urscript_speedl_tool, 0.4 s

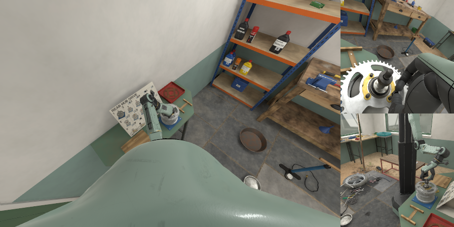R -23 830 515, 2 99 14, 99 0 -11, 1, tips 22 42 129, 24 69 131, 8 54 76, -14 51 68. Base. Head -3 58. Camera 992, 0 85 53, 100 0 0

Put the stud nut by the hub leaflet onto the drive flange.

speedl(in_tool([0.002, 0.005, 0.020, 0.01, 0.00, 0.02]), a=5)
rq_move(255)
set_thumb([0.000, 0.000, 0.000])
set_index([0.000, 0.000, 0.000])
set_middle([0.000, 0.000, 0.000])
set_ring([0.000, 0.000, 0.000])
set_base([0.000, 0.000, 0.000])
set_head([0.00, 0.00])
